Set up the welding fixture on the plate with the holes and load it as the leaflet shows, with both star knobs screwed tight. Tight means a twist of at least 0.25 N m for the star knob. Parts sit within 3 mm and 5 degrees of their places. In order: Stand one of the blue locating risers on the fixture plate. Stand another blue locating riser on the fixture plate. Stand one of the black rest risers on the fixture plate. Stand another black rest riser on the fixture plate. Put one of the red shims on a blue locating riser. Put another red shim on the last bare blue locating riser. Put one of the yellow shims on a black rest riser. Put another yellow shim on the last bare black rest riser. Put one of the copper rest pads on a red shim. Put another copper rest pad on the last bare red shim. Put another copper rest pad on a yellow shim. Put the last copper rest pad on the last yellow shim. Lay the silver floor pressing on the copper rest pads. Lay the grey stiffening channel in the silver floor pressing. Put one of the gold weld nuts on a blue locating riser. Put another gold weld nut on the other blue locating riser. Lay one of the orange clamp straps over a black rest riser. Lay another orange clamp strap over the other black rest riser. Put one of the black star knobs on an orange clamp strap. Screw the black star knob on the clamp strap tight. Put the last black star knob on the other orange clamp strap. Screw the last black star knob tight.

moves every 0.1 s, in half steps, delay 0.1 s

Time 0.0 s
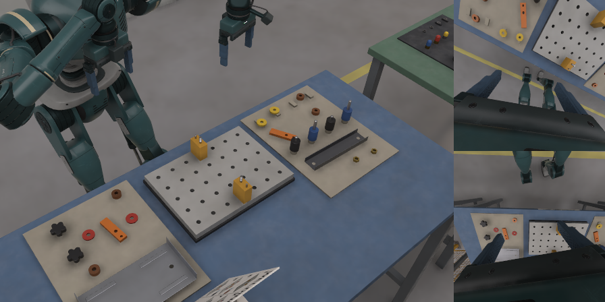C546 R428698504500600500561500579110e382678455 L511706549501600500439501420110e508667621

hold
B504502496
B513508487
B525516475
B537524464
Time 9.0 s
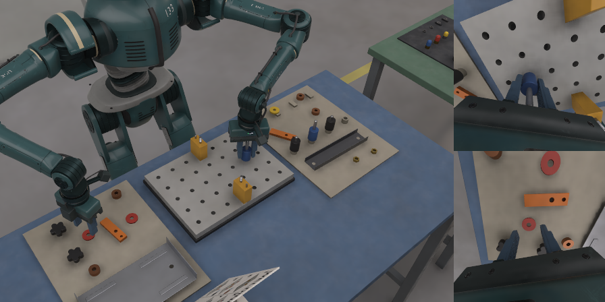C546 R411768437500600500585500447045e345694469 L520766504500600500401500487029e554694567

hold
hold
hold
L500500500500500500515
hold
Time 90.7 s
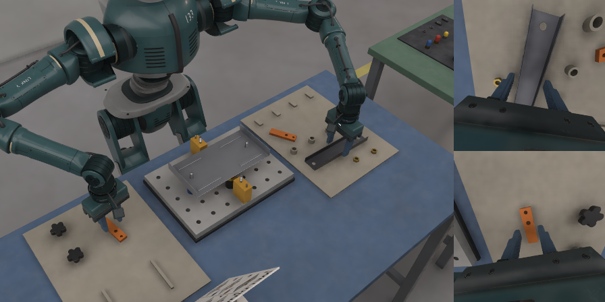C546 R427769441501600500432501427035e358695464 L593774520500600500442500582058e576697589

L502508500500500500460
L500504500500500500460
L500504500500500500490
L500504500500500500490
L500504500500500500490
hold
L500500500
L498484500
L492462498
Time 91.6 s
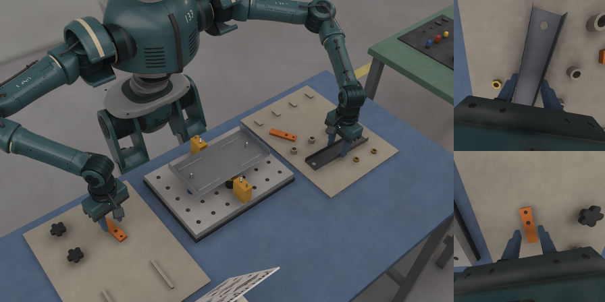C546 R427769441501600500432501427035e358695464 L593775520500600500442500582047e576698589

L472434488
L448416481
L430412475
L422418473500498500500
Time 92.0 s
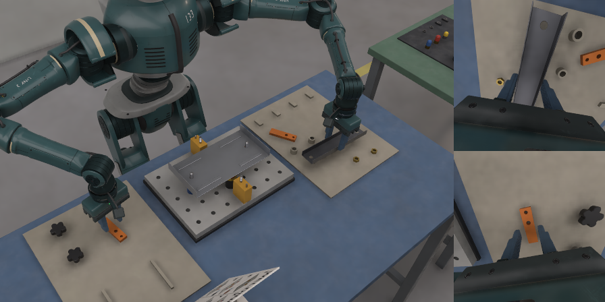C546 R427769441501600500432501427035e358695464 L588764518500600500442500582047e576694590

L414428471e498468480
L410436469e496468468
Re500500500 L402450467
L398462465500498502500
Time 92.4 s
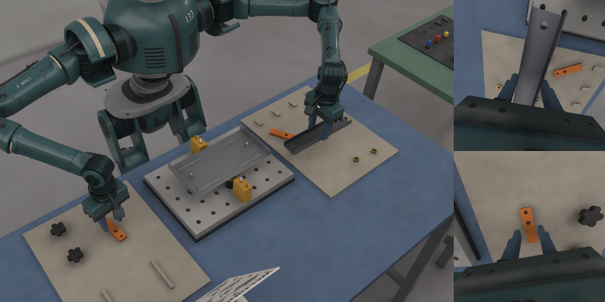C546 R427769441501600500432501427035e358695464 L571749512500600500441501581047e576687586

L394474463
L392488465
L390494463500500500500
L390498463500498500500
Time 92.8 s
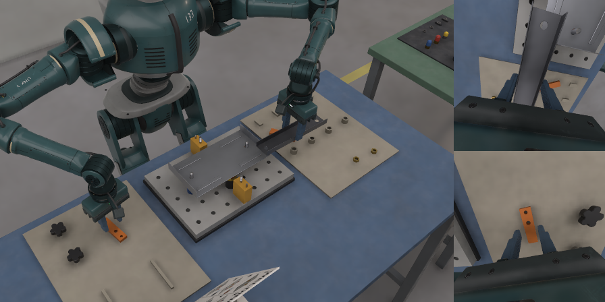C546 R427769441501600500432501427035e358695464 L549744505500600500440500580047e574684575

L390500465
L390498465
L390498465500500502500
L392500463500498502500e449496415
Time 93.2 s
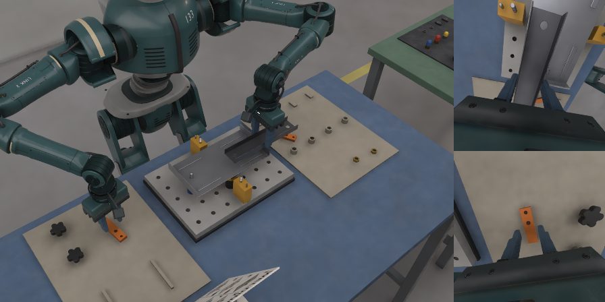C546 R427769441501600500432501427035e358695464 L530744498501600500440501580047e568684559

L394502465e447496421
L402506469e445496429
L432516477e460510452
L464522488e476512474
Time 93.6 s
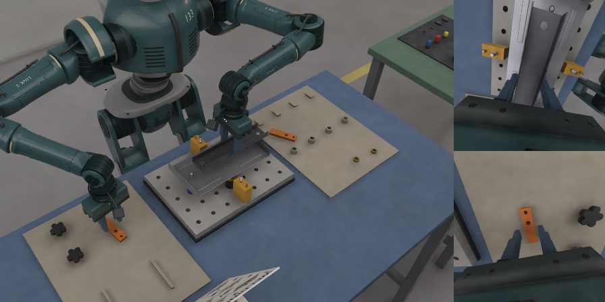C546 R427769441501600500432501427035e358694464 L505744490500600500439500579047e557683542

L488514496
hold
hold
hold
